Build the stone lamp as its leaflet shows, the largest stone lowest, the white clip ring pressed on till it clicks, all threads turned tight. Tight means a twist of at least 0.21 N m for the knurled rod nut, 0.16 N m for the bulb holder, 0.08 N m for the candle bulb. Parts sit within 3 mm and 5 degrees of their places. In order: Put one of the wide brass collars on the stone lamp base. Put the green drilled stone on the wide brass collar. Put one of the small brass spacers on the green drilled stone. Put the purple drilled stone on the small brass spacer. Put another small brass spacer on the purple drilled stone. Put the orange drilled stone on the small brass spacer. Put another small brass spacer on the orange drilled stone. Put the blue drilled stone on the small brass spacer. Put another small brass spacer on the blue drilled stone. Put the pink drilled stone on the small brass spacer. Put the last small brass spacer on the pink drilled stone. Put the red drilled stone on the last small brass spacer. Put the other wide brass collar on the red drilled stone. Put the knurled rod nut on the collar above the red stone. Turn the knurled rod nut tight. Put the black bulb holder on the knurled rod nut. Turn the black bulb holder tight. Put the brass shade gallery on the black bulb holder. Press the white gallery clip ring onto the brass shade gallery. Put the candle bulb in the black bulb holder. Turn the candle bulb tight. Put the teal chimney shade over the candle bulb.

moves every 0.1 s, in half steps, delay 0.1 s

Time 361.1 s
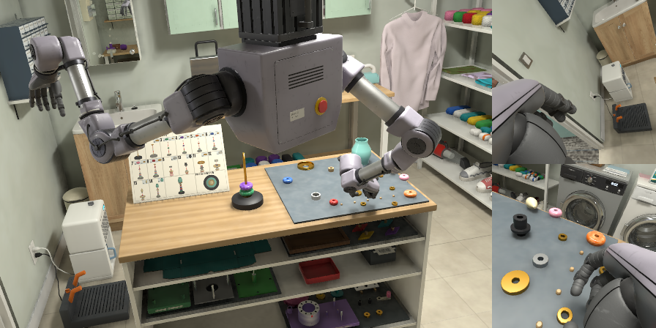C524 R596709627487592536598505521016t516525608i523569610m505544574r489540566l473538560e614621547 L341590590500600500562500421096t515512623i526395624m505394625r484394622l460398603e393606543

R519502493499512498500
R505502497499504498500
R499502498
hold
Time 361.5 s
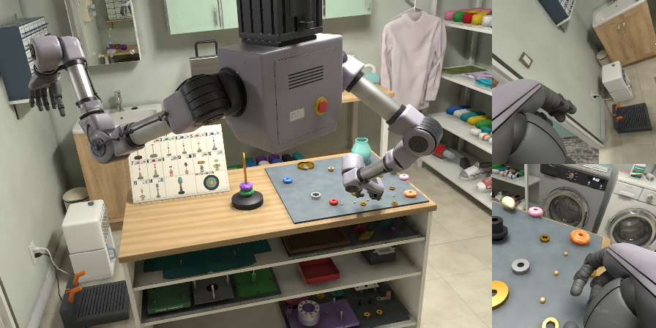C524 R600710625491593536599505512016t516525608i523569610m505544574r489540566l473538560e616620548 L341590590500600500562500421096t515512623i526395624m505394625r484394622l460398603e393606543

R499504503
R495516509
R493530514
R491540519
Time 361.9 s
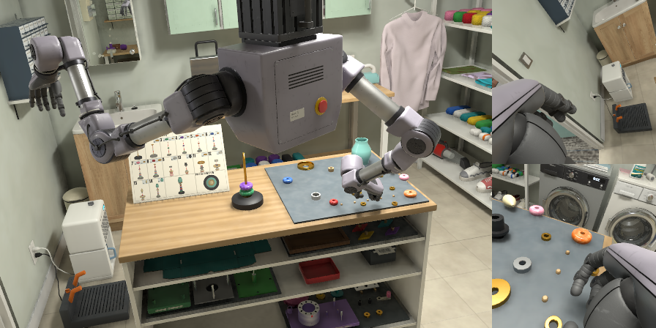C524 R599712627491593536599505512016t516525608i523569610m505544574r489540566l473538560e615622548 L341590590500600500562500421096t515512623i526395624m505394625r484394622l460398603e393606543

R493540519
R494536511
R497528504t500502500i500497500
R501518502t500504500i500495500
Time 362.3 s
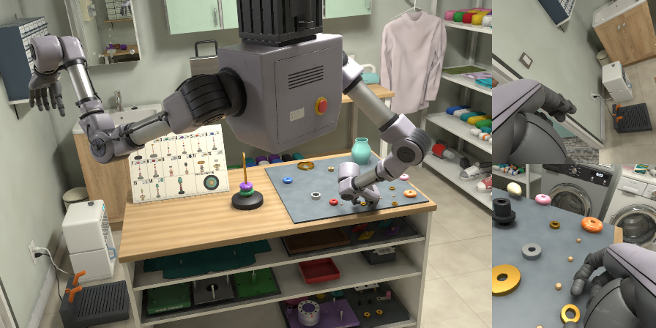C524 R598720630491593536599505512016t516525608i523569610m505544574r489540566l473538560e609629551 L341590590500600500562500421096t515512623i526395624m505394625r484394622l460398603e393606543

R500508500
R500502500t500503500i500495500
Ri500495500
Rt500502500i500495500
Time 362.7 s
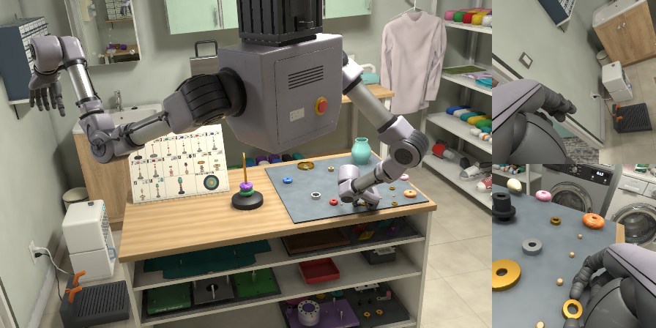C524 R598722630491593536599505512010t516528608i522563610m505544574r489540566l473538560e608630551 L341590590500600500562500421096t515512623i526395624m505394625r484394622l460398603e393606543

Rt500499500i500499499
Rt500501499i500498498m500500497r500500497l500500498
hold
R500494500t501504499i500496499m500500497r500500497l500500497
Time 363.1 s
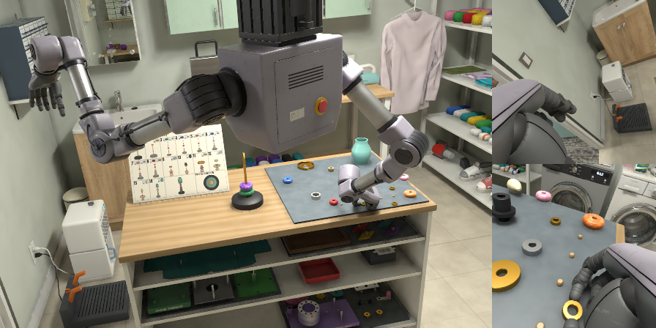C524 R598722630491593536599505512010t515528608i522561609m505544573r489540565l473538559e608630551 L341590590500600500562500421096t515512623i526395624m505394625r484394622l460398603e393606543

R500474500m500500497r500500497
R494456501500496500500m500500497r500500497l500500498
R478450506500486500500m500500497l500500498
R455450512500474500500m500500497r500501498l500500498
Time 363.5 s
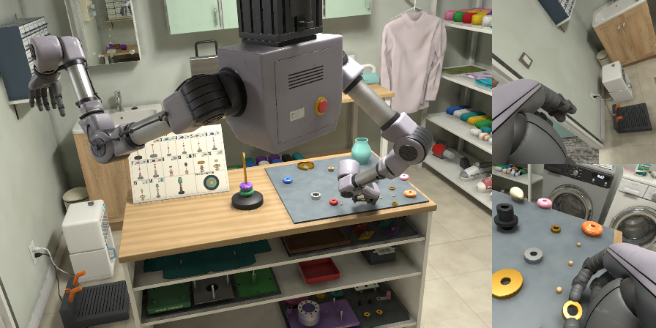C524 R597716630490593536599505514009t516528608i522561610m505544569r489540561l473538556e611628550 L341590590500600500562500421096t515512623i526395624m505394625r484394622l460398603e393606543

R430452520500458500500l500501498
R414456523500446500500
R404454525500440500500
R404454525500442500500
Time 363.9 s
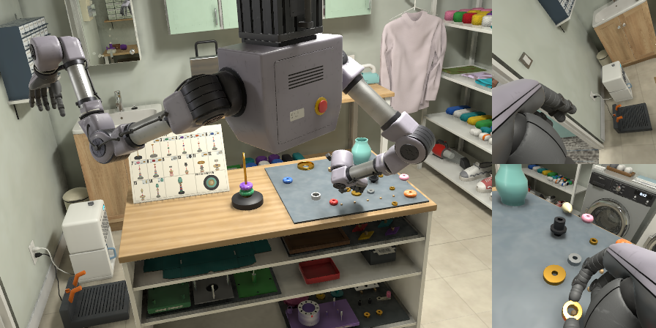C524 R581705634480593530589505546009t516528608i522560610m505544567r488541560l473539554e611626547 L341590590500600500562500421096t515512623i526395624m505394625r484394622l460398603e393606543

R403454528501440502500
R403454528501440502500
R403454528501440502500
R402454526501442502500
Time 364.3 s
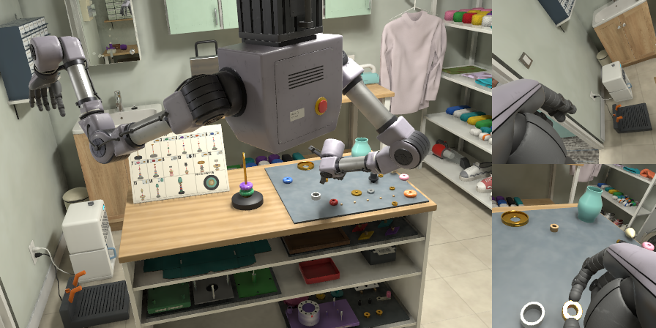C524 R560696639469593519561505579009t516528608i522560610m505544567r488541560l473539554e606629546 L341590590500600500562500421096t515512623i526395624m505394625r484394622l460398603e393606543

R402452526500440500500
R400452527498438501500
R401454529499440503500
R401454529501440502500
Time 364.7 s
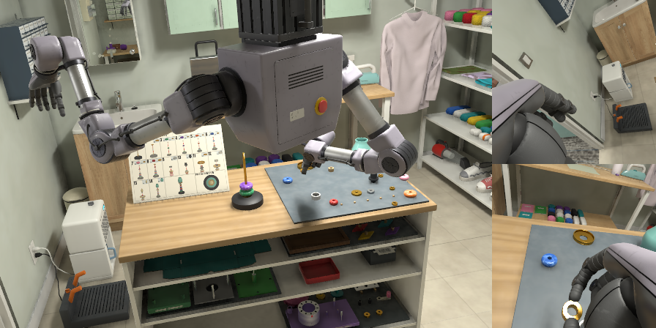C524 R539686644464593503522505598009t516528608i522560610m505544567r488541560l473539554e600637550 L341590590500600500562500421096t515512623i526395624m505394625r484394622l460398603e393606543

R400454527500440500500
R400454527498440501500
R396452529498440501500
R400454527498440501500
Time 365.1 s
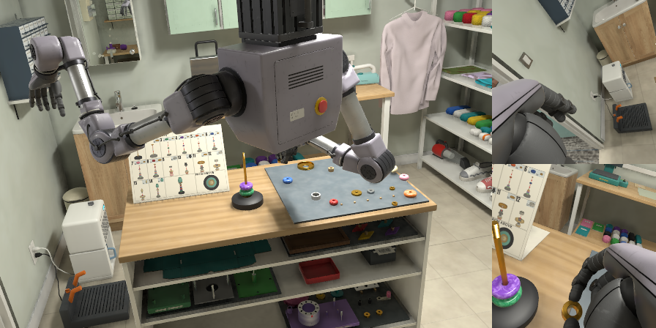C524 R517676650465593488478504598009t516528608i522560610m505544567r488541560l473539554e588648564 L341590590500600500562500421096t515512623i526395624m505394625r484394622l460398603e393606543

R398454528498438501500
R401454529499440498500
R406456526499442498500
R419464520498450501500
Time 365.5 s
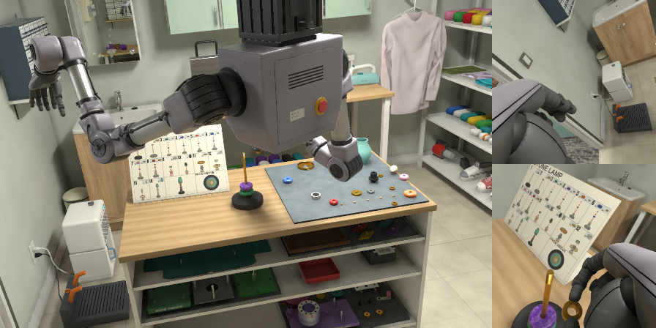C524 R496666655474593475439505579009t516528608i522560610m505544567r488541560l473539554e569655585 L341590590500600500562500421096t515512623i526395624m505394625r484394622l460398603e393606543

R442478514498464501500
R464498504498478501500
R475516498
R483522497500498500500
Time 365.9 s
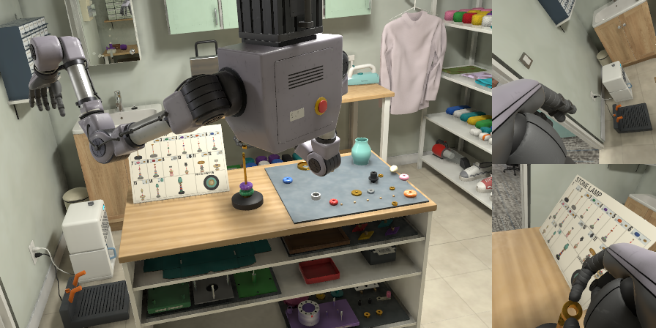C524 R485663657481593468422505562009t516528608i522560610m505544567r488541560l473539554e553655598 L341590590500600500562500421096t515512623i526395624m505394625r484394622l460398603e393606543

R492514497
hold
hold
hold
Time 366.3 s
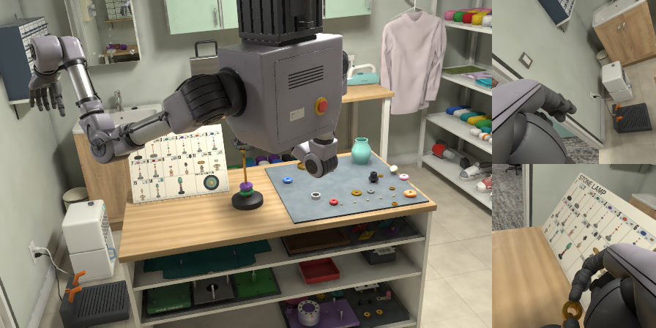C524 R484665656481593468422505562009t516528608i522560610m505544567r488541560l473539554e550656596 L341590590500600500562500421096t515512623i526395624m505394625r484394622l460398603e393606543

R500504500498500496500
R498508501497500495500
R498510501
R500512500499500498500
R500512500
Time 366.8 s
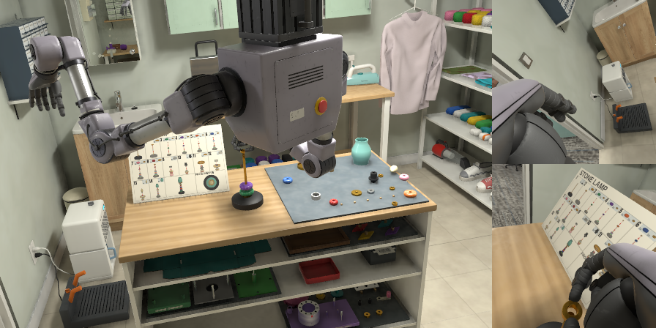C524 R483667656483593467422507562009t516528608i522560610m505544567r488541560l473539554e549656595 L341590590500600500562500421096t515512623i526395624m505394625r484394622l460398603e393606543

R498508501
R500504500
hold
hold
